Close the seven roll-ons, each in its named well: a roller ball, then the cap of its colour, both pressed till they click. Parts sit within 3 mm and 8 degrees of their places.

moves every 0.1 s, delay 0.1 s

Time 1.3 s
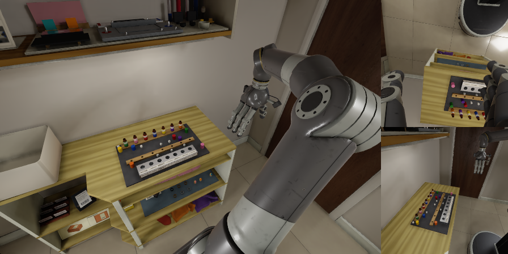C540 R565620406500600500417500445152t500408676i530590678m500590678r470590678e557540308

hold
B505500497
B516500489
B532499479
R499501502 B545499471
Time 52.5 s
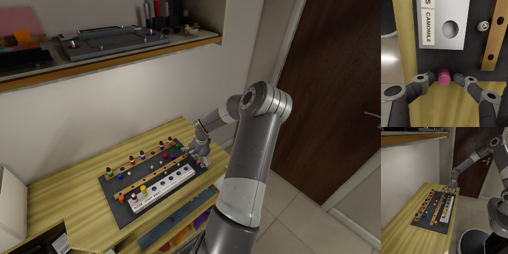C540 R510698412496600505439493579031t500471676i530622659m500525678r470622660e545560345

Rt500505500m500494500r500503497
Rt500505500m500494500
Rm500494500
Rt500501499i500502498m500496498
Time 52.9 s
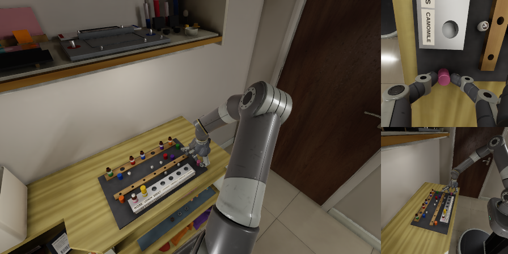C540 R510698412496600506439493579021t500476676i530622659m500520679r470621661e545560345

Rt500505498i500499500m500491496r500501499
Rt500509497i500496504m500486494r500497502
Ri500493505r500494505
R500499500t500510497i500493505m500486495r500494505
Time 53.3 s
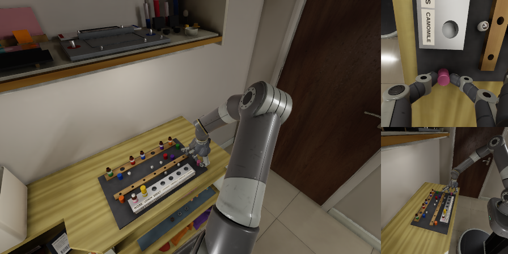C540 R510698412496600505439493579019t500476676i530617663m500518678r470616665e545560345

R500493500i500492506r500496503
R499485499i500492505r500496503e502493493
R493473495i500493504e499486487
R484463489e493477480
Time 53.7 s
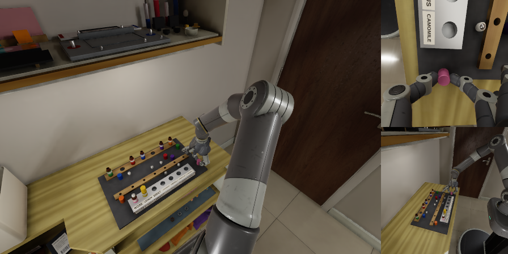C540 R510694412496600505440493579018t500477676i530607671m500518678r470610669e545556342

R471457478i500494503r500498501e485471474
R460456469i500493503e479468470
R454462465e476471471
R452470463i500494503r500497502e476476475
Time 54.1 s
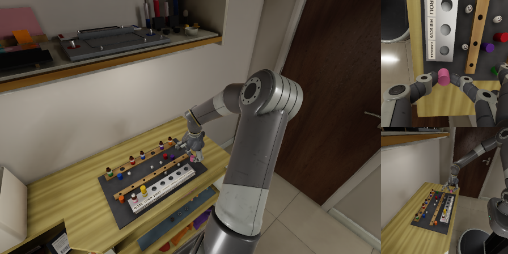C540 R493673400496600506439492579018t500477676i530599674m500518678r470607670e536543329

R451482463e477483481
R451492463e477488488
R450498463e477492493
R451499464e477494495
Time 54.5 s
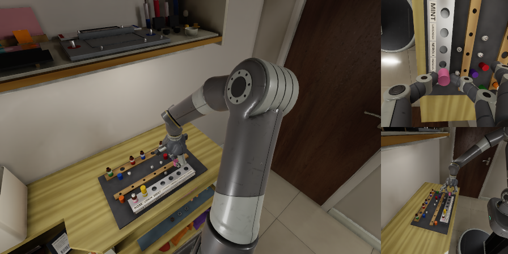C540 R474668385496600506440493579018t500477676i530595676m500518678r470605672e525536322

R452500464r500501499e477496496
R451500463e477497497
R451500463r500500499e477498499
R452500464r500497501e477500501
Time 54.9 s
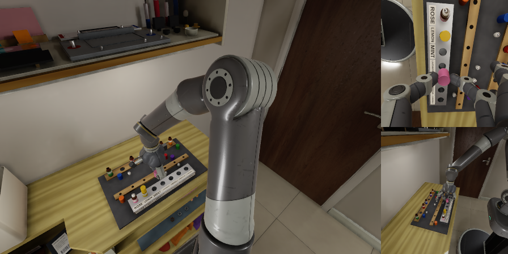C540 R452668369496600506440493579018t500477676i530595676m500518678r470605672e515535321

R456503467r500495502
R462507472r500494503
R475511481r500494503
R487512490r500494503
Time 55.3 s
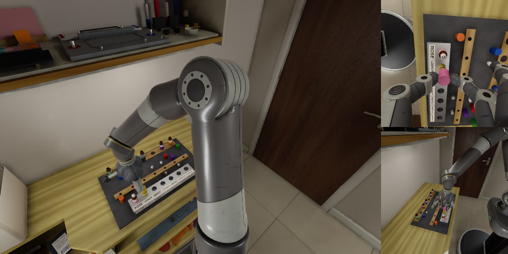C540 R434670355496600506439493579018t500477676i530595676m500518678r470599674e505536323

R496508496
hold
hold
hold
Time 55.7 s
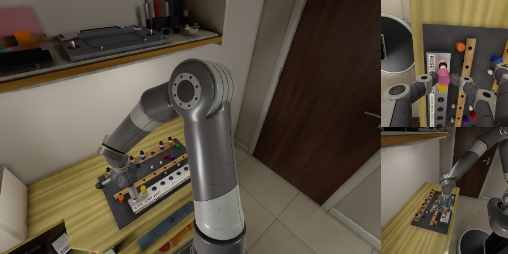C540 R432673354496600505440493579018t500477676i530595676m500518678r470595677e504537325

R500505501499500499500
R499511502498500499500
R499514502
R500513501
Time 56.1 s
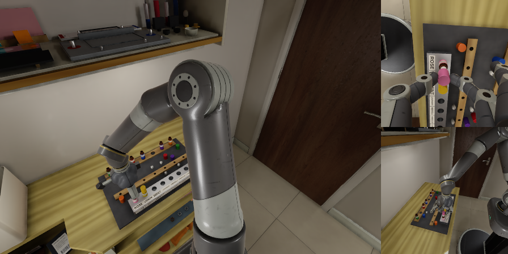C540 R432676354497600504440495579018t500477676i530595676m500518678r470594677e502540328

R500511499
R500510500
R500509500
R500507500
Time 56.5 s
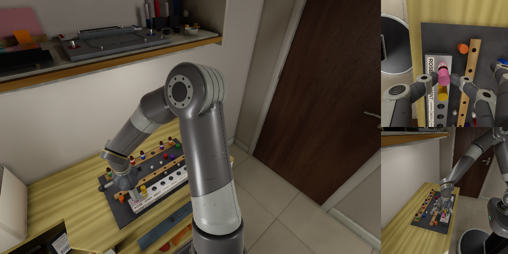C540 R432682354497600504439495579018t500477676i530595676m500518678r470594677e500542331

hold
hold
R501500500
hold
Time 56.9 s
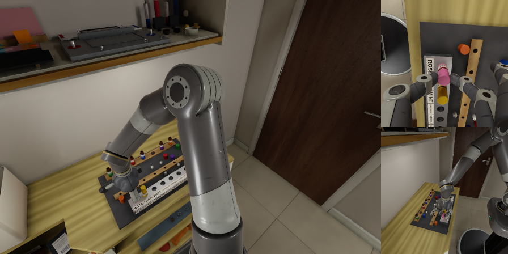C540 R432682354497600504440495579018t500477676i530595676m500518678r470594677e500542331

hold
R500500500t500507498m500490497
Rt500502499m500496499
Rt500499500m500501500
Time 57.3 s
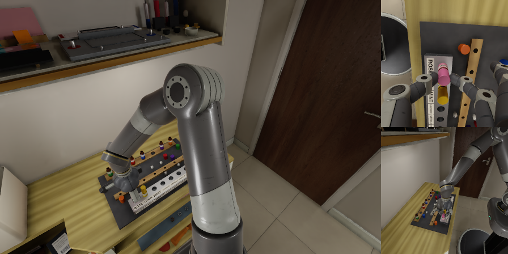C540 R432683354497600504440495579019t500477676i530595676m500519678r470594677e500542331

R500498500500500499500t500498500m500502500
R500495500499500499500t500497500m500503500
R499492500498500499500t500496500m500504499
R498489503496500497500t500494500i500514492m500506500r500515492
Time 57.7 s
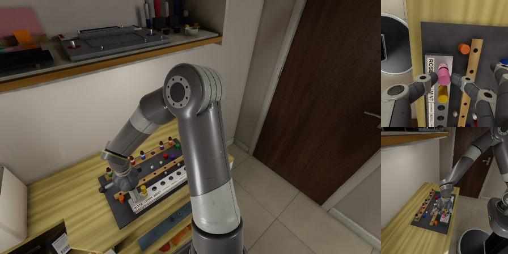C540 R432681354498600502439497579025t500474676i530595676m500522678r470594677e500542331

R497488506494500495500t500497500i500519489r500519489e502508511
R491492511493500495500t500498500i500520488m500504500r500519489e497514518
R487496516493500495500i500516488r500516489e490518522
R489501515494500495500i500511491r500511491e488518520
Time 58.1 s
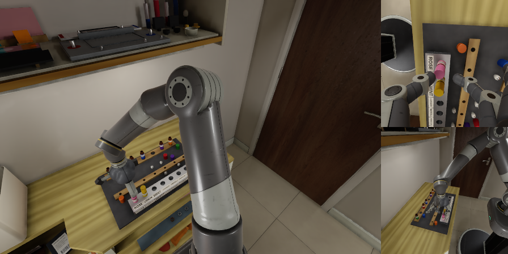C540 R429677359505600493440509579034t500470676i530617663m500527678r470617663e499547338

R493504509496500496500i500507494e490515514
R497506504i500504497r500505496
R499508501
R500510500
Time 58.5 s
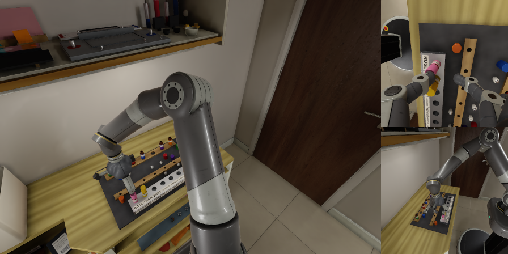C540 R427678361509599489440514579035t500470676i530625657m500528678r470623659e495551342

R500514500
R500517501
R500518500
Rt500501502
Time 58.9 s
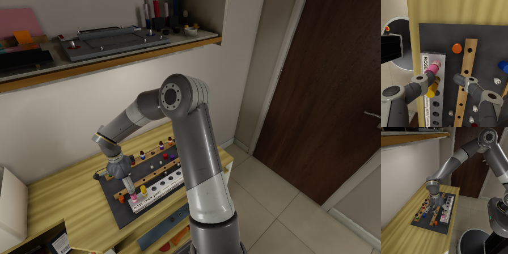C540 R426680361510599487440517579035t500469674i530624657m500528678r470625657e494553344

R501517500
Rt500501503
hold
R501516501t500501503
R501511501t500501503
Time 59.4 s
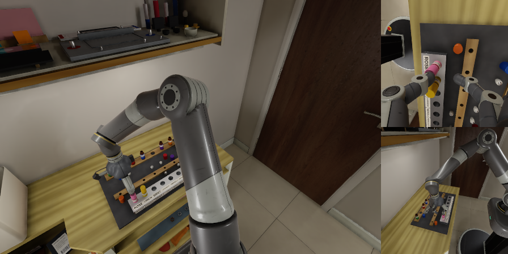C540 R426679361511598486440518578035t500470675i530624657m500528678r470625657e493553344

R501504501t500501503
R501493500t500501503
R500485501
R493484505503500503500t500500499
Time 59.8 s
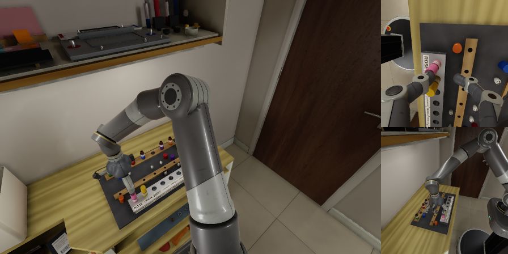C540 R427677361510599488440516579035t500470678i530624657m500528678r470625657e496550340

R484491513503500503500
R470498525504500503500t500500498
R459500534505500504500e479520515
R453501538506500505500e476524516
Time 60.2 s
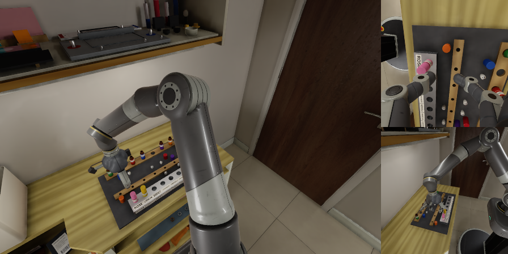C540 R417673369505600493440509579034t500470676i530624657m500528678r470625657e490554344

R451502541507500505500e472526514
R451508540507500505500
R454515537506500505500
R466518528505500504500
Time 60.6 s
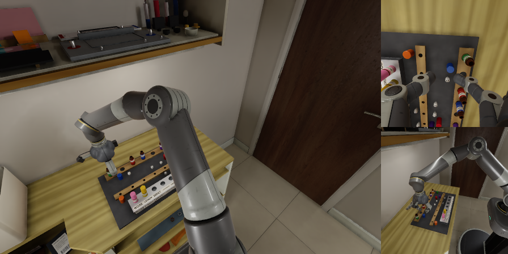C540 R396676387499600501439499580034t500470676i530624657m500528678r470625657e477568350

R479516518504500503500
R490508508
hold
R500500501
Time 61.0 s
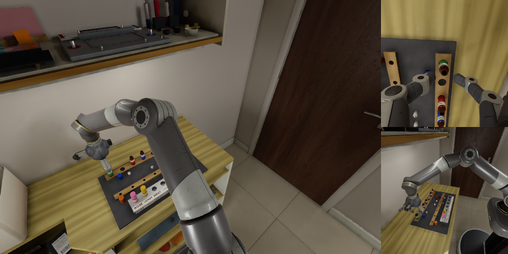C540 R388681393496600505439494579034t500470676i530624657m500528678r470625657e473573351

hold
R500502500
R500508500
R500515500
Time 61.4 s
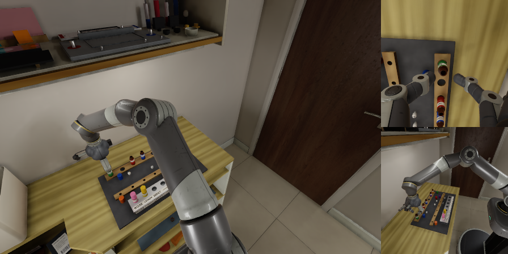C540 R388682394496600505439493579034t500470676i530624657m500528678r470625657e472574351

R500521500
R500523500
R501518500
R501511500e501507504
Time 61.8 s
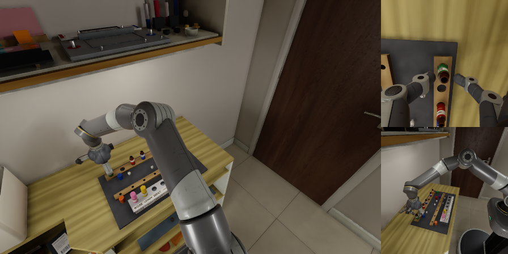C540 R388691393496600505439493579034t500470676i530624657m500528678r470625657e471578353

R500505499
R500502500
hold
hold
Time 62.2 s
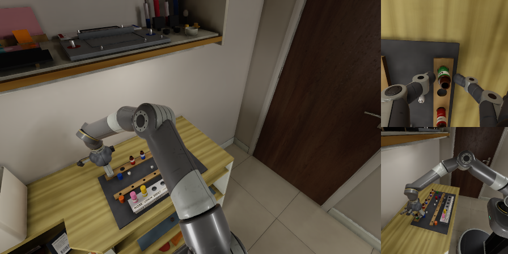C540 R388693393496600505439493579034t500470676i530624657m500528678r470625657e471579353

Rt500504500m500496500
Rt500505500m500495500
Rt500505500
Rt500505500m500495500
Rt500505500m500495500
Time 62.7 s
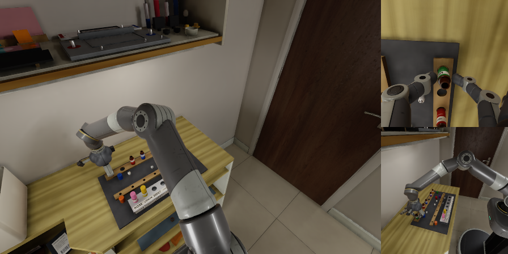C540 R388693393496600505439493579025t500475676i530624657m500523678r470625657e471579353

Rt500505500m500495500
Rt500501500m500499500
Rt500504498i500498502m500493497r500497502
Rt500507497i500494505m500488495r500493506
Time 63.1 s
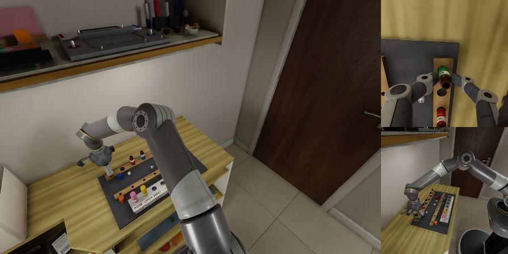C540 R388693393496600505439493579020t500477676i530624657m500521678r470624658e471579353

Rt500509496i500493506m500485494r500493506
R500498500i500492506m500487495r500492506
R500493500t500509497i500492506m500486495r500492506
R500485500i500492506r500492506
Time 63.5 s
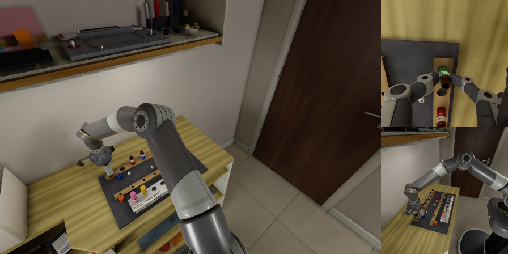C540 R388692393496600505439493579018t500478675i530615665m500520677r470614665e471578353

R501473500i500492505r500492505
R502463499i500492505r500492505
R508458497i500492505r500492505
R518459493i500492505r500492505
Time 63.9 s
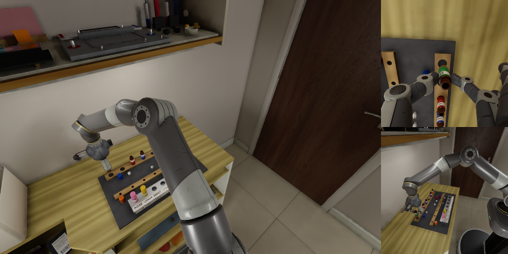C540 R390677393495600505440493579018t500478675i530605671m500520677r470605672e475570350

R534468488e532466490
R547478483e541464488
R555489481e542466485
R557497479e541469482
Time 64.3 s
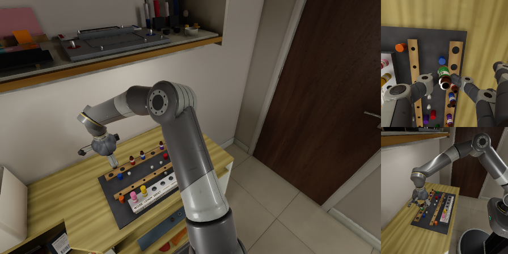C540 R408667386495600506439492579018t500478675i530599675m500520677r470599675e491554343

R557501478e538472480
R558501478e536474476
R558500478e534476473
R556501479
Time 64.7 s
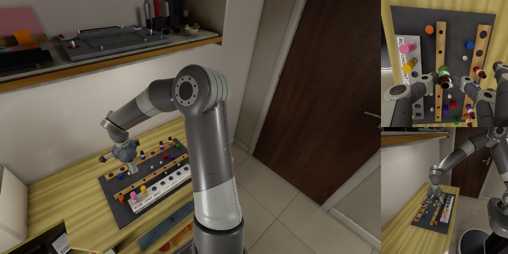C540 R433667376495600506439492579018t500478675i530599675m500520677r470599675e507542332

R550506481
R542514485
R526525490
R512532496
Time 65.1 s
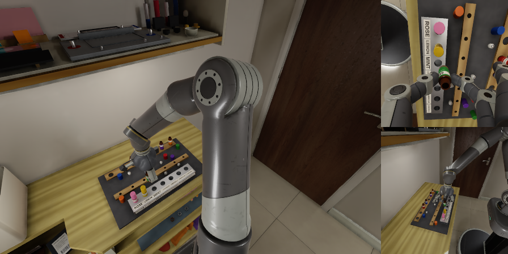C540 R451673370495600506440492579018t500478675i530599675m500520677r470599675e514537326

R503528499
R500518499
R500508499
hold
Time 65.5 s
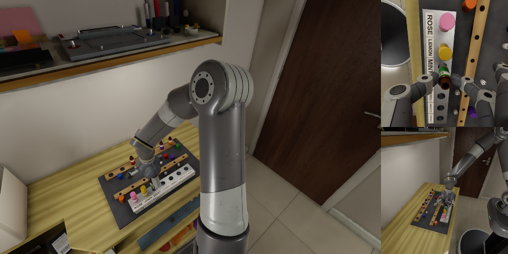C540 R452682369496600505440493579018t500478675i530599675m500520677r470599675e513540331

hold
hold
R500504500
R501508499
R501509499
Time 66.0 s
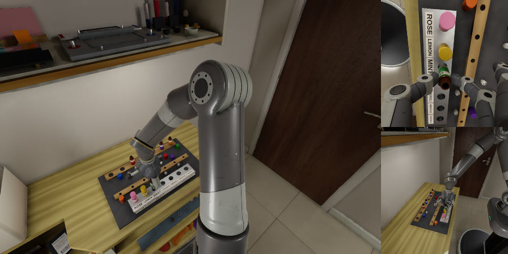C540 R452683369496600505439493579018t500478675i530599675m500520677r470599675e512541332

R501508500
R500511500
R500514500e498508511
R500513500e499508511
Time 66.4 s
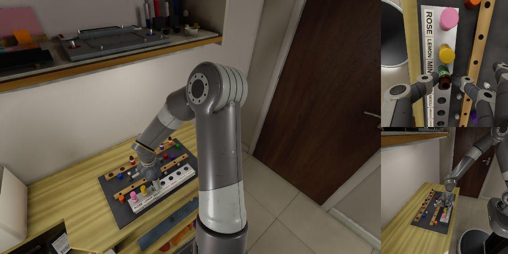C540 R452689369496600505439493579018t500478675i530599675m500520677r470599675e511544335

R500509500e498505507
Re498502503
R500501499
hold
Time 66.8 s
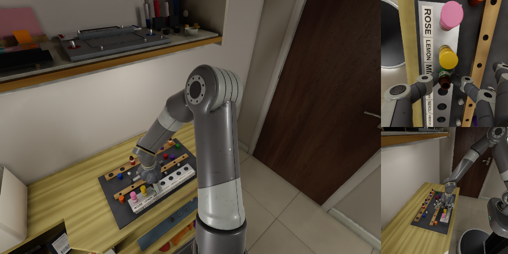C540 R452691369496600505439493579018t500478675i530599675m500520677r470599675e510545337

hold
R500500500t500507498m500490497
R500501500t500502499m500496499
R500500500t500499500m500501500
R500497500t500498500m500502500
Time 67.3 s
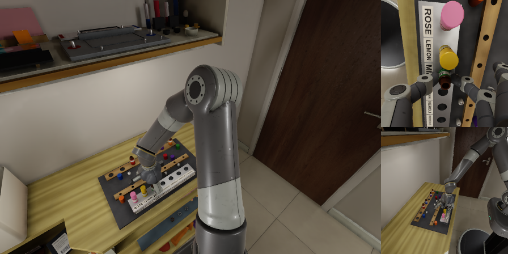C540 R452692369496600505439493579020t500478676i530599675m500520678r470599675e510545337

R500492500t500497500m500503500
R500486500t500496500m500504500
R500476500t500495500i500512492m500504500r500513492
R499468501499499500500i500519488r500519488
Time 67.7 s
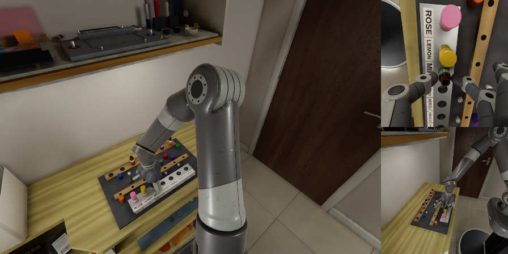C540 R452687369496600505439493579027t500474676i530600675m500524678r470599675e512542333

R493472505499496500500i500519487r500518487
R484483511500492500500i500512491m500501500r500511492
R470496521500485500500r500505496
R458507529500479500500i500505496r500509492
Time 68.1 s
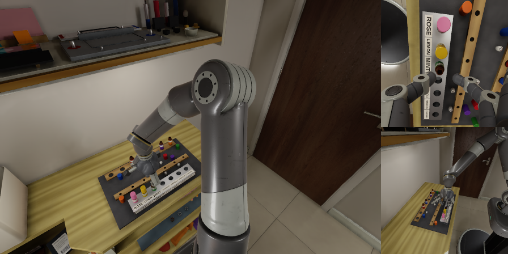C540 R447677373495600505432493573032t500471676i530619662m500526678r470617664e513543334

R451517533500476500500i500504496r500505496
R449524534500475500500i500503497r500504496
R450527532500475500500e470548539
R454526531501476500500e471547532
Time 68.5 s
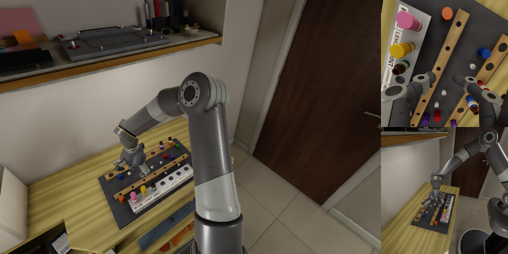C540 R426685387494600501410494544032t500471676i530624658m500527678r470623658e501561352

R466520523502482500500
R478512515502489501500
R490505507501495501500
hold
